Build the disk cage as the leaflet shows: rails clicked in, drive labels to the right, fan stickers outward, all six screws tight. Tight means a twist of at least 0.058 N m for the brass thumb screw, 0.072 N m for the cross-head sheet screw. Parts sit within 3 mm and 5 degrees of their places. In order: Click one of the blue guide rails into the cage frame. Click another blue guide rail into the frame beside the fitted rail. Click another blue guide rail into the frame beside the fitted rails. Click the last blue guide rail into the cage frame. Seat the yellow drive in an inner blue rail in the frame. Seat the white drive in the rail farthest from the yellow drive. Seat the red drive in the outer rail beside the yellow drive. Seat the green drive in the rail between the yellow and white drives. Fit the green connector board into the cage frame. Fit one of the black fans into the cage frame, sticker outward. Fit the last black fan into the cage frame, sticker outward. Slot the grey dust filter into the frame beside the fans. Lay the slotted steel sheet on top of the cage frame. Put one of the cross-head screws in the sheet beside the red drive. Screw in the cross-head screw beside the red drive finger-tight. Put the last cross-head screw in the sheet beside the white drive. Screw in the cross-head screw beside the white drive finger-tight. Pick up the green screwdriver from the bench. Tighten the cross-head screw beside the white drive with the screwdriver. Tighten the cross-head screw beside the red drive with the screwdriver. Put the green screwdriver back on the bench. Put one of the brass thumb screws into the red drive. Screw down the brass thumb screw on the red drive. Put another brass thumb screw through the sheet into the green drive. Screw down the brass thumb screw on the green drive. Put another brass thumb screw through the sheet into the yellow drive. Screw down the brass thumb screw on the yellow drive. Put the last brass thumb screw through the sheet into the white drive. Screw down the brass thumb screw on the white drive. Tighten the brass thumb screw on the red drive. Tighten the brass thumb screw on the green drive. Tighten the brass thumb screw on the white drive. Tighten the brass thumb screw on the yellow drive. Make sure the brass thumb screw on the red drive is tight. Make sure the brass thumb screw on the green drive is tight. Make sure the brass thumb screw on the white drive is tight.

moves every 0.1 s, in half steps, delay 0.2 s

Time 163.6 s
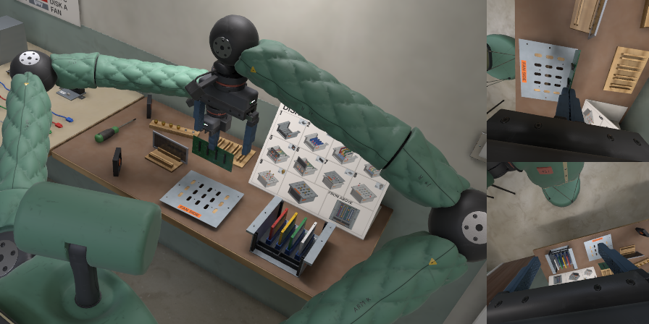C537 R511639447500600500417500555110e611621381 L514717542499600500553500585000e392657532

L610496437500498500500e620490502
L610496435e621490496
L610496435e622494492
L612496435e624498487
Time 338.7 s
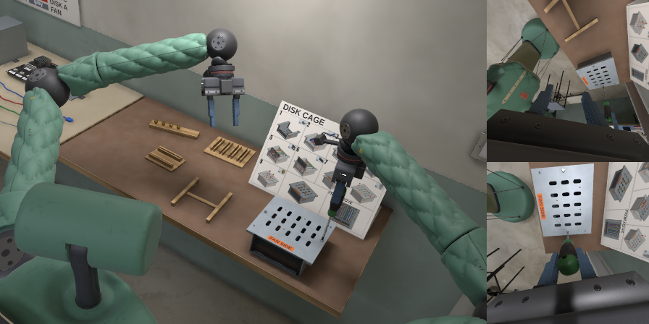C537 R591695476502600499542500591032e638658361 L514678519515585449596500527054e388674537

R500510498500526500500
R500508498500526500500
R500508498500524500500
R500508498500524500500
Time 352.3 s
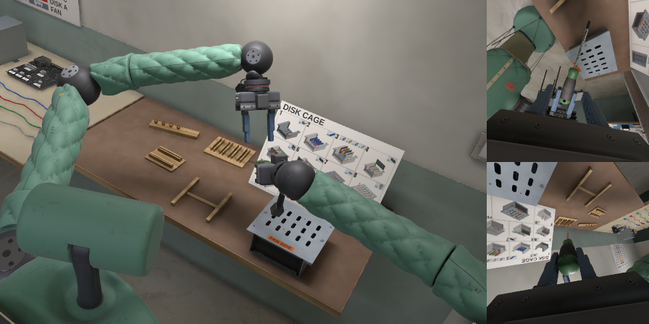C537 R543687490478552582404501473032e637653349 L539677503515584448596500528054e410669538

hold
L500498498
hold
hold
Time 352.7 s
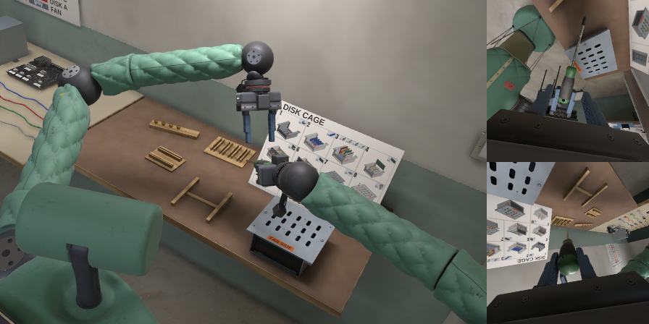C537 R543687490477552582404500473032e637653348 L539677503515584448596500528054e411669538

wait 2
L496496499
R494498501
R492498501 L496496499
hold
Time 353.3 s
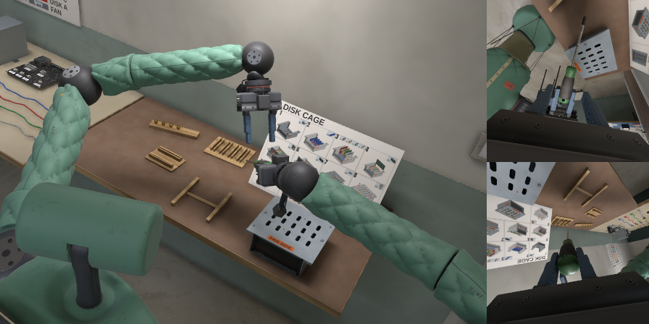C537 R543687490477552582404500473032e637653349 L539677503515584448596500528054e410669538

hold
L497502496
L502520486498500498500
L506540475493502497500
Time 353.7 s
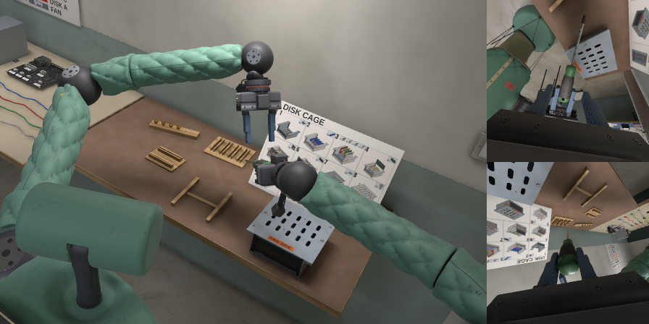C537 R542687490477552582404500473032e637653349 L539677503515584448596500528054e410670538

L506546473e511534508
L506544471e509522505
L505538469e511518504
L506536471e511520504
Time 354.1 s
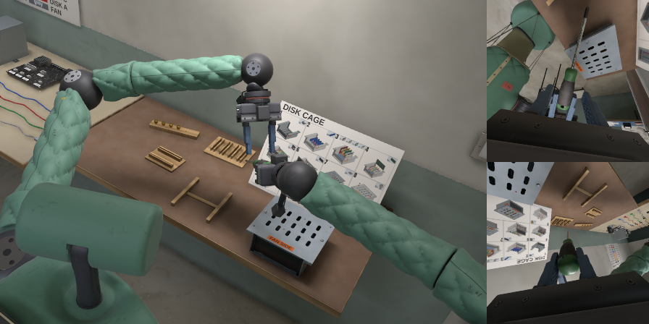C537 R542687490477552582404500473032e637653349 L540685498516582445596499527054e411675539

L502520484
L499506494
hold
hold
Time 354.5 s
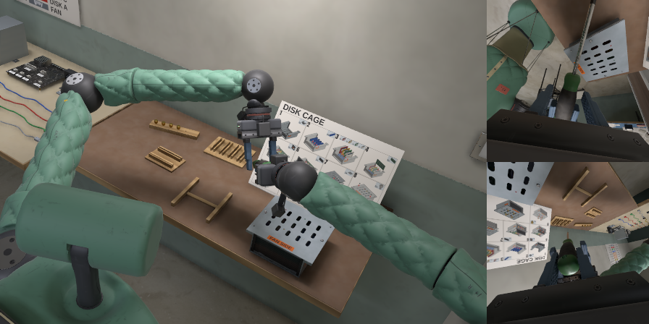C537 R542687490477552582404500473032e637653349 L541692493516582445596499527054e411676539

L498496498500500500460
L498496498500500500460
L498496498500500500460
L496498501500500500460
hold
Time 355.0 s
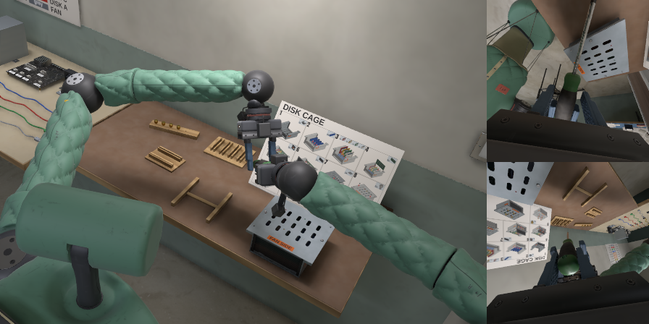C537 R542687490477552582404500473032e637653349 L542692493516582445596499527032e411676539

hold
L498496498
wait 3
R498498498500500498522
hold
hold
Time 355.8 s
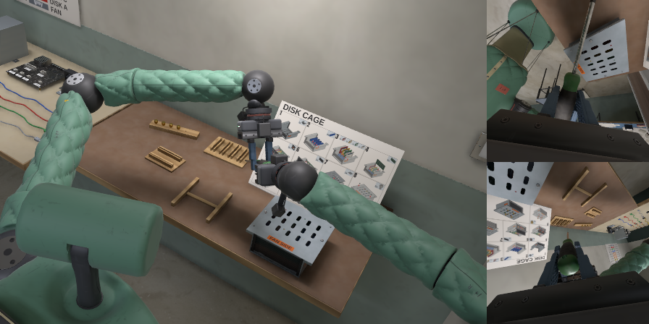C537 R542687490477552582404500472032e637653349 L542692493516582445596499527031e411677539

hold
hold
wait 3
R504480471
R511460442
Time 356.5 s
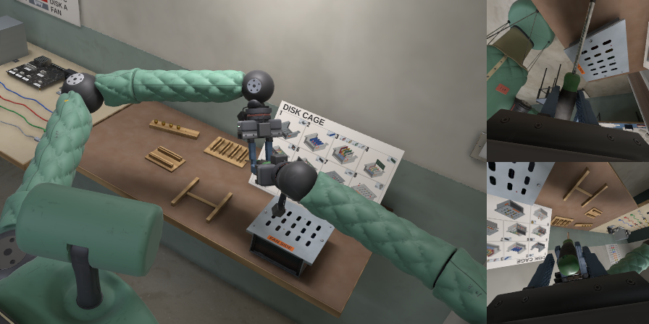C537 R542687490477552582404501472054e637653349 L542692493516582445596500527031e411677539

R514442417e502502417 L497496496
R509430410496502501500e495492416 L494498501
R480428424473510494500 L471508521502504500500
R449430445448518488500 L444520545506510501500
